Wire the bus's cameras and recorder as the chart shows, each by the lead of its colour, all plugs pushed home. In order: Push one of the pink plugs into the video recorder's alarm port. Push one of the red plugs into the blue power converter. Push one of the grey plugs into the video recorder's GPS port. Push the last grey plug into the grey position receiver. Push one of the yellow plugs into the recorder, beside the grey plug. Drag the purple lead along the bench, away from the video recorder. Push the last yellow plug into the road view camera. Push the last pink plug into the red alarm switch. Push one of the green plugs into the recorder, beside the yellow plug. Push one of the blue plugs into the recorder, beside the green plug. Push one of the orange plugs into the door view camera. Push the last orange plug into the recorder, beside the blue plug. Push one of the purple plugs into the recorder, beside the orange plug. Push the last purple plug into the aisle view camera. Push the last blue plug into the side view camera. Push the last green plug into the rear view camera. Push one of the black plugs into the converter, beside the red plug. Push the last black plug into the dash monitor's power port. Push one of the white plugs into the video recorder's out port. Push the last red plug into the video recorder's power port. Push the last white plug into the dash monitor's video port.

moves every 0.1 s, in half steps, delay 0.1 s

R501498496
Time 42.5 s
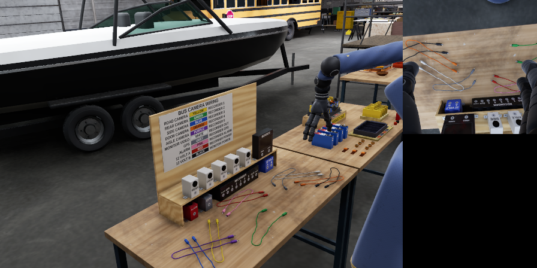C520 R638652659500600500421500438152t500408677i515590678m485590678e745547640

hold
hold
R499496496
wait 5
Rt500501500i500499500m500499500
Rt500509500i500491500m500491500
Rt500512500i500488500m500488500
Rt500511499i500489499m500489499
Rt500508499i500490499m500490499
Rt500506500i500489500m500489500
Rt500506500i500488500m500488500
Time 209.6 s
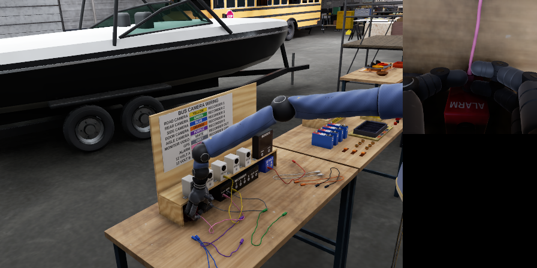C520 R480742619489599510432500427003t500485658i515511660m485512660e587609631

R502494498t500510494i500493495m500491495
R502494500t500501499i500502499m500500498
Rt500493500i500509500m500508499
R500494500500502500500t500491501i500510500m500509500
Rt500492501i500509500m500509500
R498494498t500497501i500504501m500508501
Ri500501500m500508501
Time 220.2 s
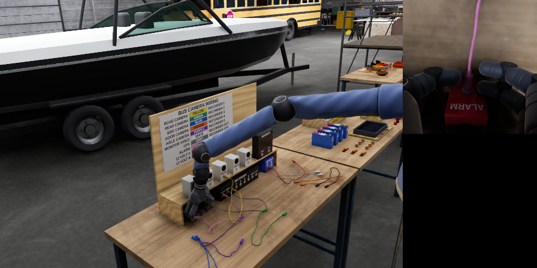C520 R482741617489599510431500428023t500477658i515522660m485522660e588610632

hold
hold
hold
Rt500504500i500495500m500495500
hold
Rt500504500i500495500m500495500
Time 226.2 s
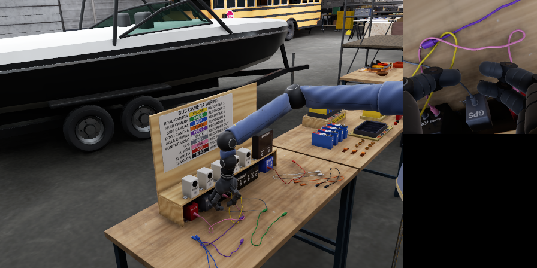C520 R520726615492599514404497471023t500476658i515522660m485522660e610601659

R608490522500562500500e544464541
R607494526500564500500e549480540
R604500532500564500500e558496543
R602506537500564500500e553486538
R601512541500562500500e557484539
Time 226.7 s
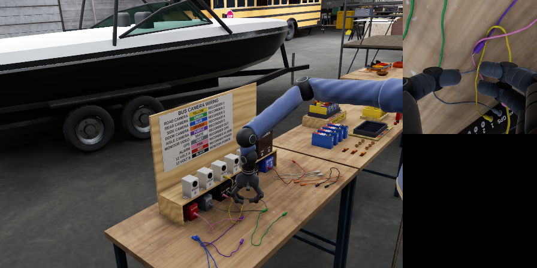C520 R547726623498599516404494526023t500476658i515522660m485522660e624595670

R594512544500558500500e561498537
R590520546500552500500e567512538
R576522544502544500500e564518534
R552522532502528500500e541516520
R530518519500516500500
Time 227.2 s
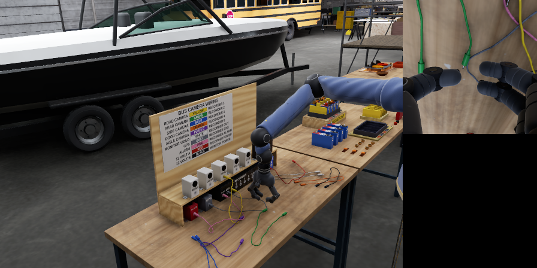C520 R568731634504599516423493563023t500476658i515522660m485522660e640596679

R513510506
R504500501
hold
hold
R495510493502500500500
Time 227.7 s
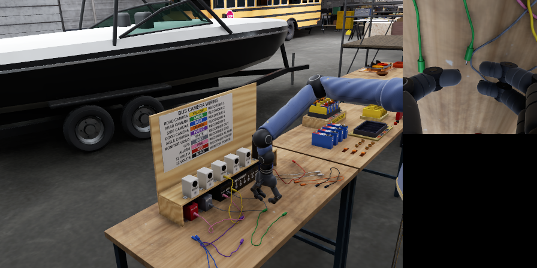C520 R569733635504599515425493565023t500476658i515522660m485522660e641597679

R486524488504500503500
R480540483504498503500
R480544483504498503500
R488542488
R493536491502500502500
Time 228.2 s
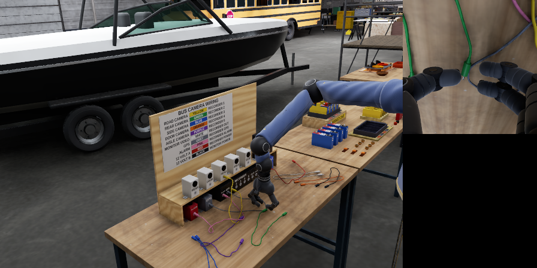C520 R565743632503598518424491565023t500476658i515522660m485522660e635603675

R499526496
R503518496
R502510498e500502500
R500504498
hold
